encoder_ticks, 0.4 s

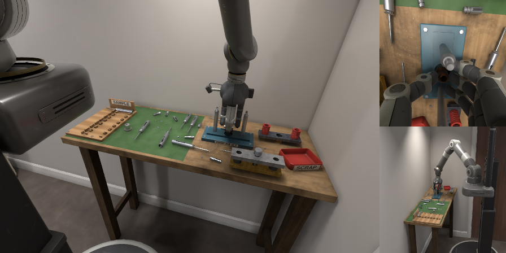R joints 55 52 13 97 -25 34 -36, 476 -400 889, 5 0 -100, 99 -10 5, 18, tips 0 -20 175, 30 16 177, 0 21 178, -30 16 177. Torso joints 886. Base. Camera -189 -354 1254, 85 14 -51, 18 -98 2
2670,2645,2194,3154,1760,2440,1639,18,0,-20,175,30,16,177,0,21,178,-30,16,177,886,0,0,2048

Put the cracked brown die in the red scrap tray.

2714,2537,2235,3168,1762,2553,1583,3,0,-16,174,30,17,176,0,15,176,-30,16,177,886,0,0,2048
